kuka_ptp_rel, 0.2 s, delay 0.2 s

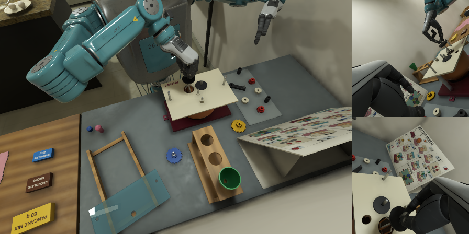R joints 107 29 -77 132 67 -90 79, 406 -30 198, 4 2 -100, 92 40 4, 0, tips 16 39 123, 17 55 125, 6 45 63. L joints -4 62 35 126 113 -63 -33, 404 293 192, 29 -41 -86, -50 71 -50, 18, tips 15 -24 124, 15 -70 125, 6 -44 74. Torso joints 261. Base. Camera 741 -244 603, -46 20 -87, 52 85 -8

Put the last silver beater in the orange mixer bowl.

R: PTP_REL {A1 -2.33, A2 0.12, A3 -2.12, A4 0.72, A5 -3.72, A6 0.69, A7 0.73}
R: GRIP(0.1)
L: GRIP(18.2)
